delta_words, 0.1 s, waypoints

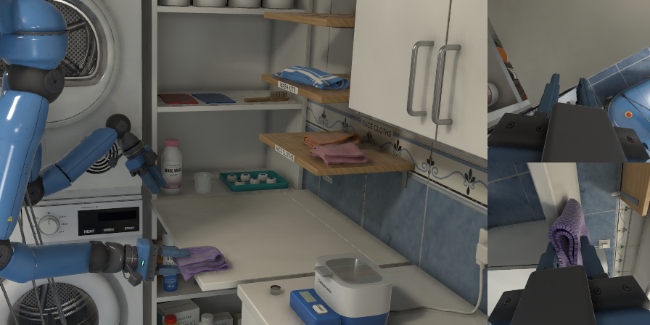R -130 671 1569, 95 14 27, 14 -99 3, 36. L -243 592 1964, 52 85 10, -33 31 -89, 29. Base. Camera 677, 1 25 97, 100 -3 0

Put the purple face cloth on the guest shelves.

R left 2 up 2 near 1 close 15 L up 1 B500500500
